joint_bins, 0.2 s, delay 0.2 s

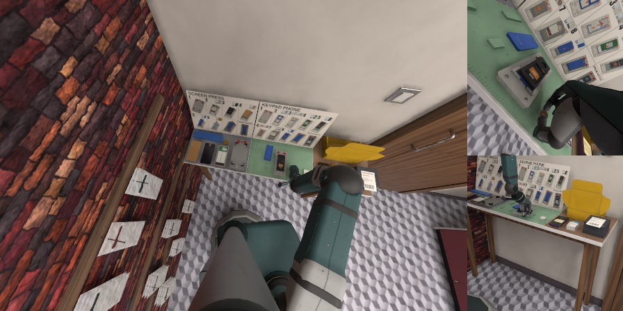R joints -58 80 96 -35 -21, 335 443 9, 21 -6 -97, 27 96 0, 6, tips 18 31 107, 18 61 108, 7 43 66. Torso joints 882. Base. Head 85 69. Camera -55 229 988, 3 36 -93, 100 -8 0

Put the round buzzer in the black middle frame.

124 126 133 110 146 0 128 128 128 128 128 128 128 129 128 128 128 128 128 128 128
